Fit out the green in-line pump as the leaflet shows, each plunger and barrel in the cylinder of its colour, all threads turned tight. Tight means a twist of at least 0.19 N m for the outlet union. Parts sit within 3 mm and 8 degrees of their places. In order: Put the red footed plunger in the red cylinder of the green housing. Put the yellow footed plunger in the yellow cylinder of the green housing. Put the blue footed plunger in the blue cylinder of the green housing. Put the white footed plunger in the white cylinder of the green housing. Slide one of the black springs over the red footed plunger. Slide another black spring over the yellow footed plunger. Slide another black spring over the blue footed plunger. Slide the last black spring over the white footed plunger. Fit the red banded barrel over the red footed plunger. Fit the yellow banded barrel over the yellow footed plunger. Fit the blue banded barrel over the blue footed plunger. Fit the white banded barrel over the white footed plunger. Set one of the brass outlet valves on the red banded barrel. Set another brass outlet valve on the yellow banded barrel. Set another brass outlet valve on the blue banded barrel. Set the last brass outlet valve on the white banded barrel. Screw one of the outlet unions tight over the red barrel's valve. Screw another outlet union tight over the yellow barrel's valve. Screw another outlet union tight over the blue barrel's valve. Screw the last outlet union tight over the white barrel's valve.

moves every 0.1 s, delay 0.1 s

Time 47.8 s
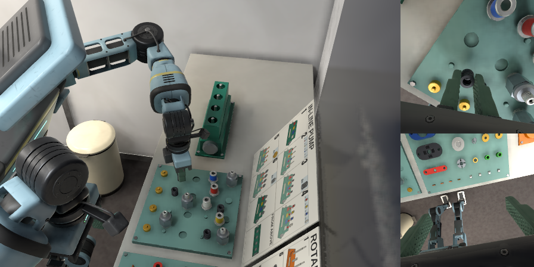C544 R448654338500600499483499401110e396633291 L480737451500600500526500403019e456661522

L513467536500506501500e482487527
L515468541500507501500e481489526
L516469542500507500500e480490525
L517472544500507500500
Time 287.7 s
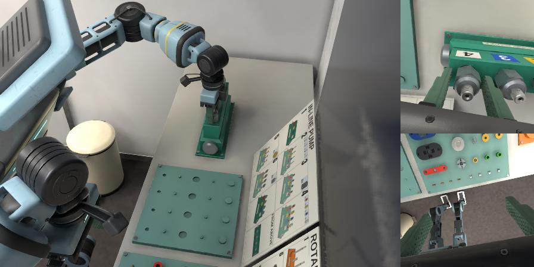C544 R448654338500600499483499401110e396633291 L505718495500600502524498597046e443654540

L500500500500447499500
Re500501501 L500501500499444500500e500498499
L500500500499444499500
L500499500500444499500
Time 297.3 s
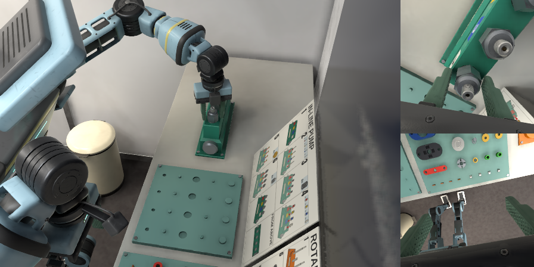C544 R448654338500600499483499401110e396633291 L506718495500600502599500517046e443648538

L500500500500501500460
L500500500500500500460
L500500500500500500461
hold
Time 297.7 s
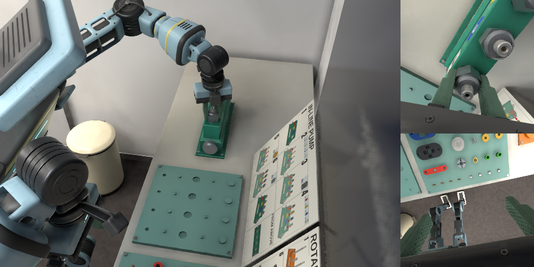C544 R448654338500600499483499401110e396633291 L506718495500600502599500517033e443648538

L499500500500502500500
L499500500500512500500
L499500500500524500500e500499500
L499500500501538500500
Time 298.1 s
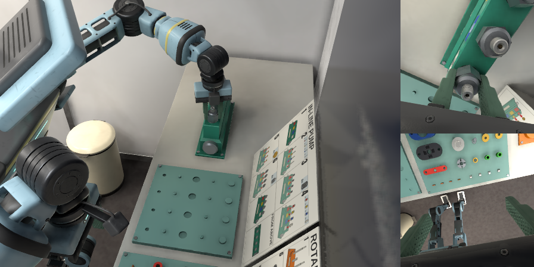C544 R448654338500600499483499401110e396633291 L506718495500600502600500505033e443648538

L499500500501550501500
L499500500501556501500e501503500
L499500500501556501500
L499500500501556501500e500501500
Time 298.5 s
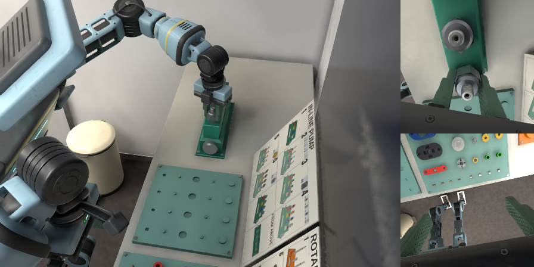C544 R448654338500600499483499401110e396633291 L506718495500600501578500437033e443649539

L499500500501556501500
L499500500502556501500
L499500500502557501500e501501499
L499500501502556501500
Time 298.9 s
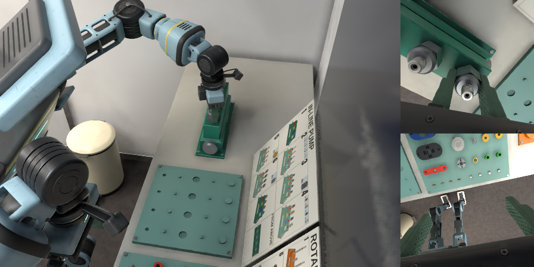C544 R448654338500600499483499401110e396633291 L506718495501600501506500400033e443651539

L499500501502556501500e502500498
L499500501502556501500
L499500501503556500500
L499500501503556500500e500501500
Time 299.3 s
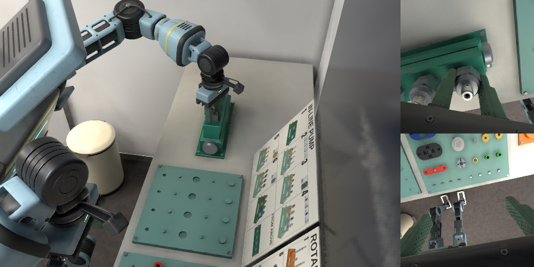C544 R448654338500600499483499401110e396633291 L506718495500600500430500429033e443651539

L499500501503556500500
L499500501502556500500e502500498
L499500501502556500500
L499500501502556500500
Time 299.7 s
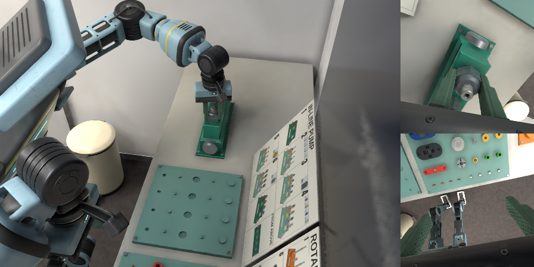C544 R448654338500600499483499401110e396633291 L506718495500600500400500493033e443652539

L499500501502554500500e500501500
L499500501502544500500
L500500501502534500500
L500500501501529500500e499500500
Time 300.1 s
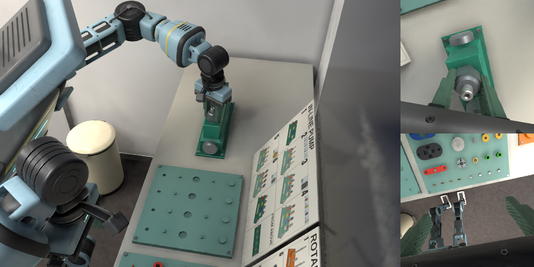C544 R448654338500600499483499401110e396633291 L506718495499600501427499568033e443653540

L500500501501527500500
L500500501502524500500
L500500501501521500500
L500500501501518500500
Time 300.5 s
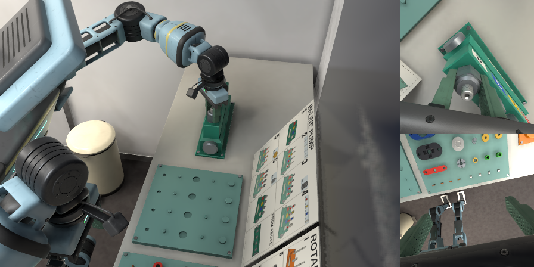C544 R448654338500600499483499401110e396633291 L506718495500600501457499590033e443654540

L500500501501515500500e500498500
L500500501501509500500
hold
hold
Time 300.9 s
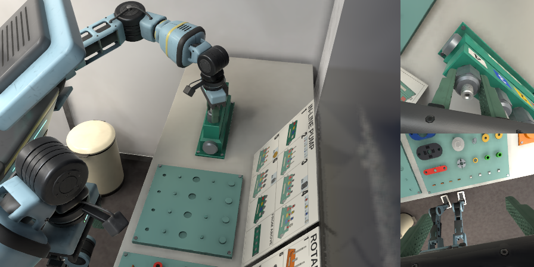C544 R448654338500600499483499401110e396632291 L506718495500600501470499595033e443654540

hold
L499500501501503500512
hold
hold
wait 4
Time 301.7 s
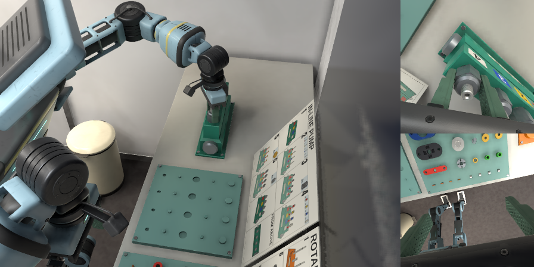C544 R448654338500600499483499401110e396633291 L506718495500600501471499596041e443654540

hold
hold
hold
L500488500
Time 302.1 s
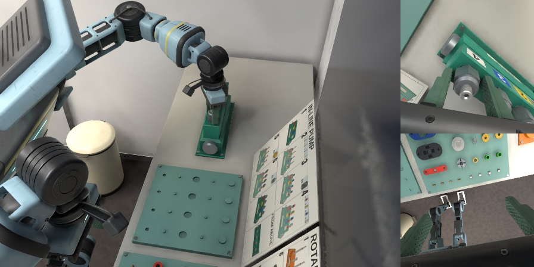C544 R448654338500600499483499401110e396633291 L505718495500600502473498596045e443654540

L500474500
L498461500
L493456501e494484502
L476463504e483486513
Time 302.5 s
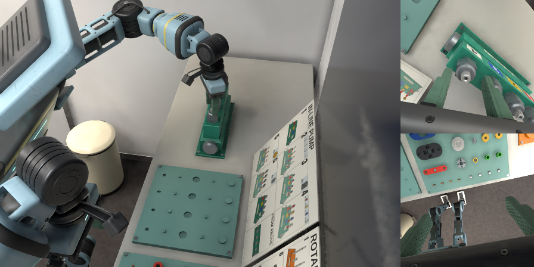C544 R448654338500600499483499401110e396633291 L505706495500600502473498596045e442651540

L459475507500501500535e474495523
L451484508e469501527
L453489508
L462493506
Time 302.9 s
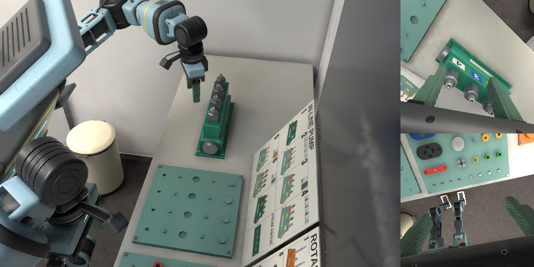C544 R448654338500600499483499401110e396633291 L488695498501600502474498596069e432647548

L472495504
L485497502
hold
hold
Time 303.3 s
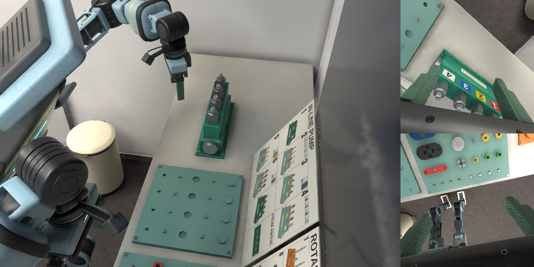C544 R448654338500600499483499401110e396633291 L478693500501600502474498596080e425650554

hold
hold
hold
hold
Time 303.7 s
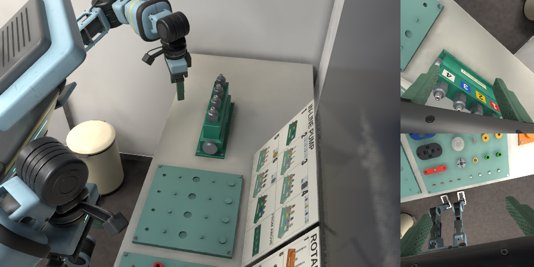C544 R448654338500600499483499401110e396633291 L478693500500600502474498596080e425650554

hold
hold
hold
hold
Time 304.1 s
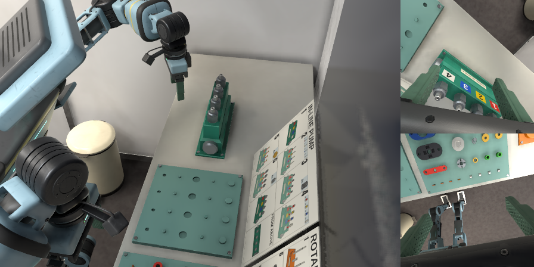C544 R448654338500600499483499401110e396633291 L478693500500600502474498596080e425650554

hold
hold
hold
hold
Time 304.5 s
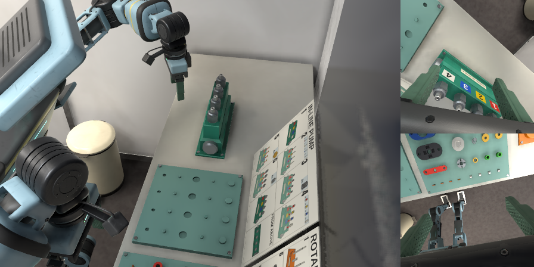C544 R448654338500600499483499401110e396633291 L478693500500600502474498596080e425650554

done
